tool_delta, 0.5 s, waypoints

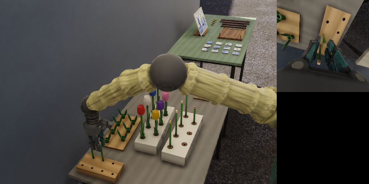R -242 906 989, 0 100 0, -38 0 -92, 25. Base. Camera 1043, -3 53 85, 100 5 0

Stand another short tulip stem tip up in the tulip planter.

R500499515500500499500 B500500500
